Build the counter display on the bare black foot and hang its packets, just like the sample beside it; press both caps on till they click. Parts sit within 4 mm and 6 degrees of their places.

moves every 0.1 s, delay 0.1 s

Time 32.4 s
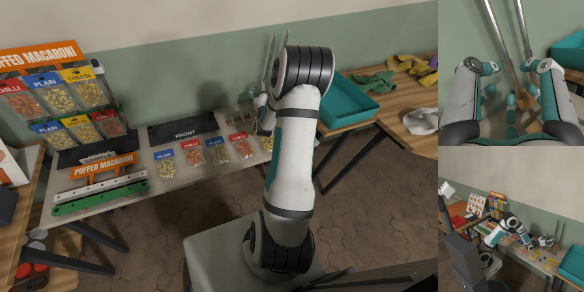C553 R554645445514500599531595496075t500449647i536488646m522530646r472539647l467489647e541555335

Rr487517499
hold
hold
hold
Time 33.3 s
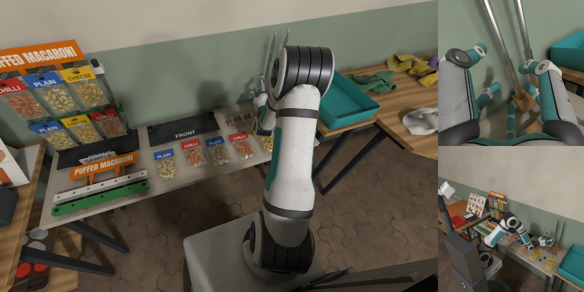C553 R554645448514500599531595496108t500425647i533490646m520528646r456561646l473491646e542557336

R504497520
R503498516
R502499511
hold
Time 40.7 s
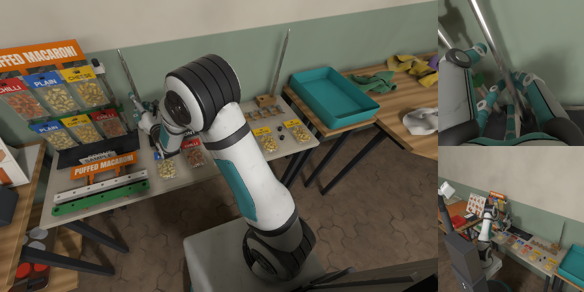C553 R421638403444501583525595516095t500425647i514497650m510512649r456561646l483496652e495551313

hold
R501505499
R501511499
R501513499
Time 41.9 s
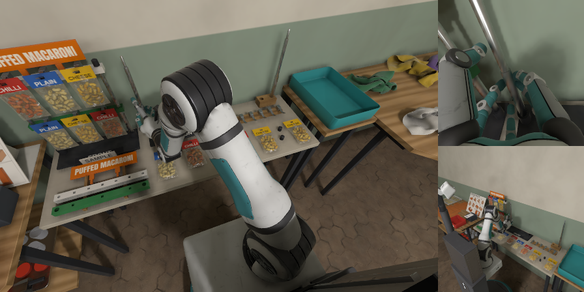C553 R421644403444501583525595516098t500425647i519495650m513515650r456561646l483495651e492554316

Ri511495499m506511499l488496500
Ri511495498m507510498l493498498
Ri508497498m505507498l498499497
Ri504498498m503504499l501500497
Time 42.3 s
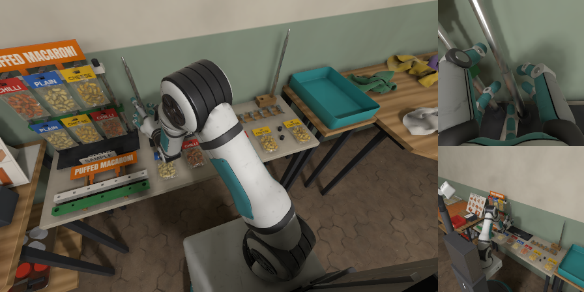C553 R421644403444501583525595516107t500425647i531490648m520527648r456561646l472491649e492554316

Rm501501499l501500498
hold
Rl500500499
hold
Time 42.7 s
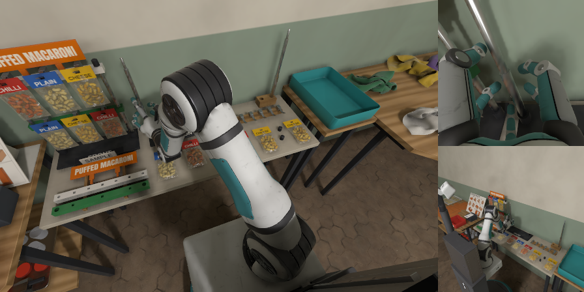C553 R421644403444501583525595516108t500425647i533489647m521528647r456561646l473491647e492554316

hold
hold
hold
hold
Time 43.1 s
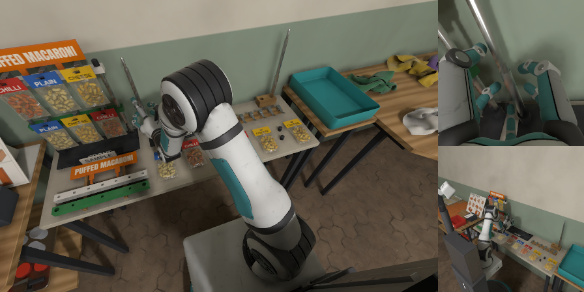C553 R421644403444501583525595516108t500425647i533489647m521528647r456561646l473491647e492554316

hold
hold
hold
hold
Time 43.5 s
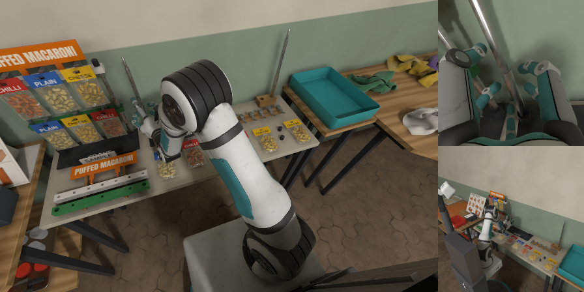C553 R421644403444501583525595516108t500425647i533489647m521528647r456561646l473491647e492554316

R508499489
R517499480
R528498481500502500500
R537498490500504500500
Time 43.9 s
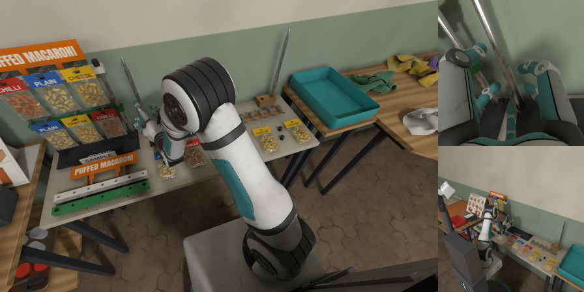C553 R426644397444501583525595516108t500425647i533489647m521528647r456561646l473491647e493552314

R544499502500506500500
R548499512500507500500
R550500517500507500500
R550500517500507500500
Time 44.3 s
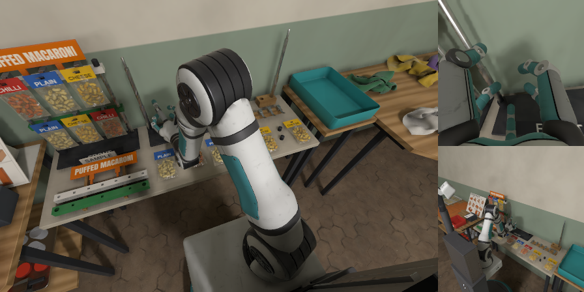C553 R445644400451501587527595514108t500425647i533489647m521528647r456561646l473491647e499549315

R550499517501508500500
R550499517501508500500
R550500517500508500500
R550500517500508500500
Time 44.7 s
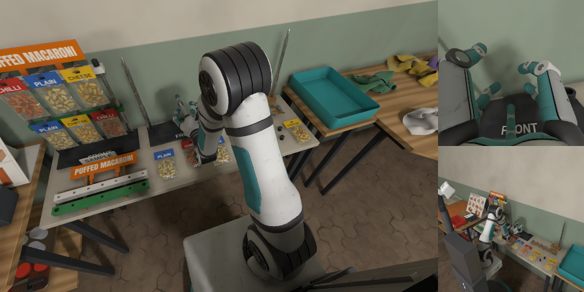C553 R467644408461501592528595511108t500425647i533489647m521528647r456561646l473491647e508548319

R550499517500508500500
R549499517500508500500
R550499517500508500500
R550500517501507500500
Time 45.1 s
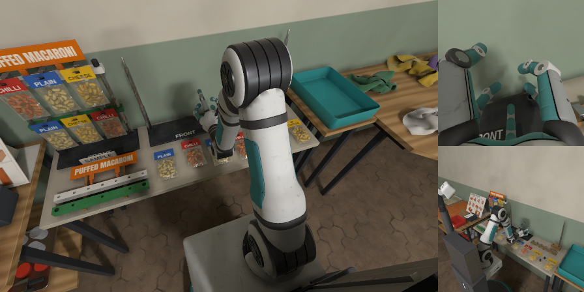C553 R488644416472501596529595508108t500425647i533489647m521528647r456561646l473491647e516547323

R550500517501508500500
R549500517500508500500
R549499517500508500500
R550499517500508500500
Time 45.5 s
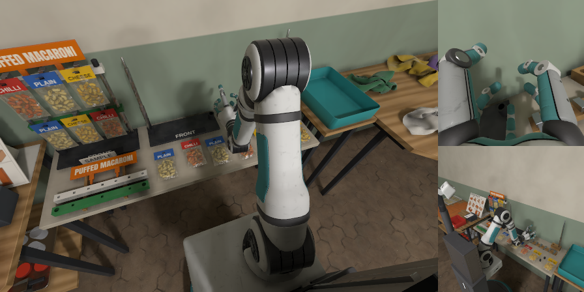C553 R510644424483500599530595505108t500425647i533489647m521528647r456561646l473491647e525548327

R549499517500508500500
R549500516500508500500
R549500517500508500500
R549500517500507500500
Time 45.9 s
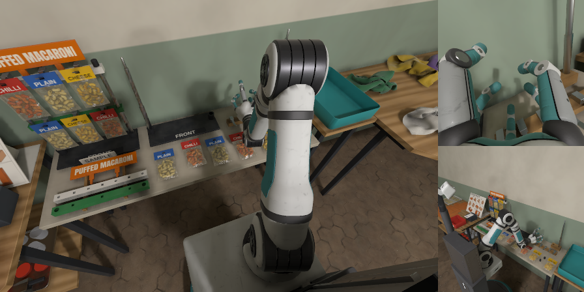C553 R534644433496500600531595501108t500425647i533489647m521528647r456561646l473491647e536551330

R550499517500507500500
R550499516500508500500
R548500516500508500500
R545499516501507500500
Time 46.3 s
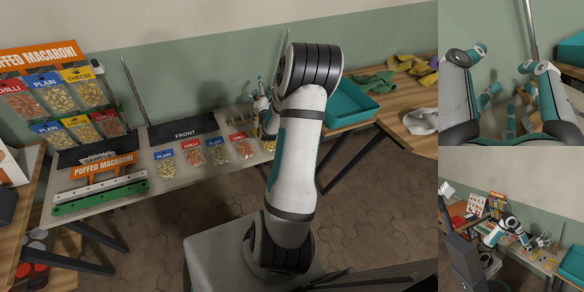C553 R553645440505500600531595498108t500425647i533489647m521528647r456561646l473491647e543553332

R537499516500506500500
R527499517500505500500
R515499515
R506499512
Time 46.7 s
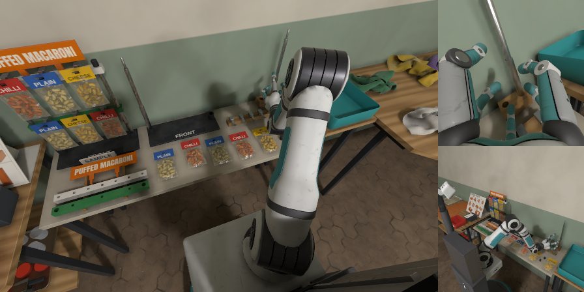C553 R568645448513500599530595496108t500425647i533489647m521528647r456561646l473491647e549556335

R502499506
R500499501
hold
hold
hold
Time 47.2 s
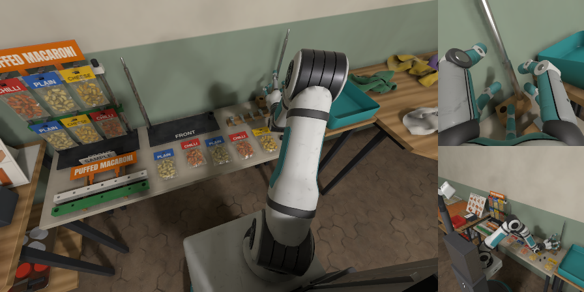C553 R569645451513500599530595496108t500425647i533489647m521528647r456561646l473491647e549558336

hold
R499499499
hold
R499499499
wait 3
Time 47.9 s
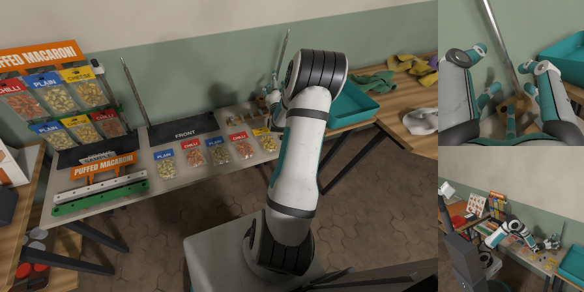C553 R568645450513500599530595496108t500425647i533489647m521528647r456561646l473491647e549558336

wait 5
R501499508
R503499517
R504499521
R504499520
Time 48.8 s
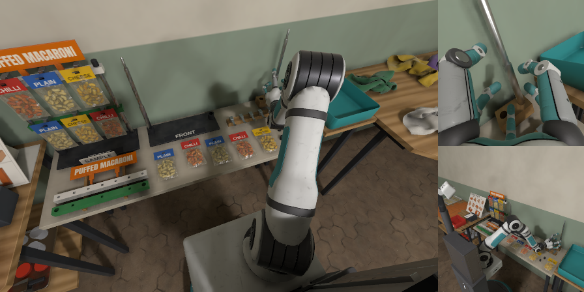C553 R569645456513500599530595496108t500425647i533489647m521528647r456561646l473491647e549559338

R502498515
R501498510
hold
R501499500
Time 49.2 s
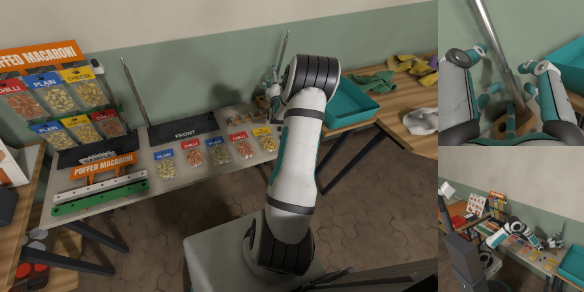C553 R570645462513500599530595496108t500425647i533489647m521528647r456561646l473491647e549563340

hold
hold
Ri490504500m494492500l510503500
Ri488504502m493490502l512504501
Ri488504501m493490501l512504500
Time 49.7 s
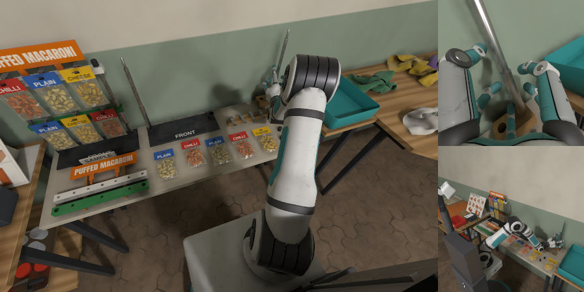C553 R570645462513500599530595496105t500425647i529491647m518525647r456561646l477493647e549563340

Ri487504500m492490501l513504499
Ri488504498m492490498l514504497
Ri486504497m494492498l514504496
Ri482505493m491488495l518506492
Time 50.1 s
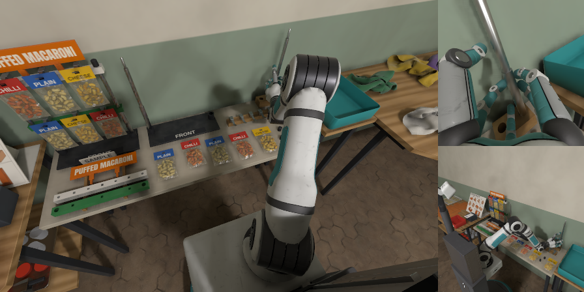C553 R570645462513500599530595496098t500425647i519495649m512515649r456561646l485495650e549563340

Ri482504493m488486493l520506490
Ri484503493
Ri487500495m490492495l523507488
Ri489499495m491494495l524507486
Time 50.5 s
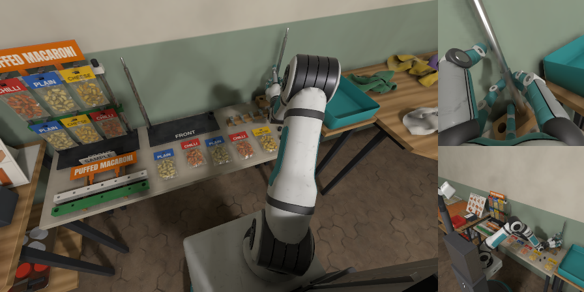C553 R570645462513500599530595496094t500425647i514497649m510511649r456561646l483495652e549563340

Ri490499496m491495496l525508486
R500497500
R500488500
R499477499
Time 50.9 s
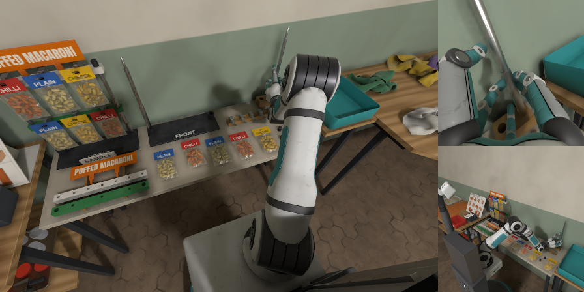C553 R570643462513500599530595496095t500425647i514497650m510512649r456561646l484495651e549562339

R498470498
R495469497
R482469492500497500500
R468471485500494500500
